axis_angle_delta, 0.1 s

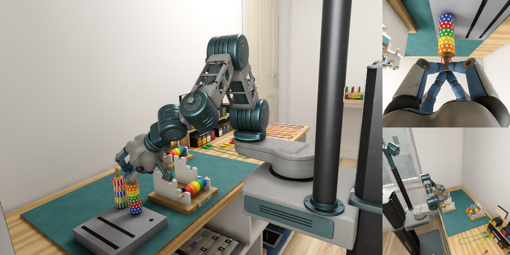R 451 341 974, 77 0 -64, 45 71 54, 4, tips 0 -15 156, 18 0 157, 0 8 153, -8 0 153. Base. Camera -181 799 1294, 61 -75 -26, -78 -62 -7

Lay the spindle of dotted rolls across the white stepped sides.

position: 0.0 -0.1 2.2; rotation: -0.86 -0.43 -0.28 0.1; gripper: 0.0; thumb: 0.0 2.7 -1.7; index: -4.0 0.0 -2.9; middle: 0.0 -3.1 -2.6; ring: 3.1 0.0 -2.5
base: 0.0 0.0 0.0
